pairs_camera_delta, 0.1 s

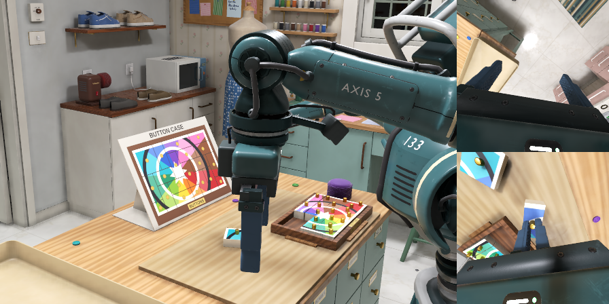R 75 120 1609, -3 95 30, -61 -25 75, 10. L 33 100 622, -2 95 30, -14 29 -95, 110. Base. Camera 1569, 2 -95 -30

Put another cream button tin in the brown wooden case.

R: position x=+57 y=+3 z=-1 rotation rx=-0.8 ry=+21.3 rz=+6.3 grip=-10 | L: position x=+0 y=+0 z=+0 | base forward=+0 left=+0 turn_left=+0.0
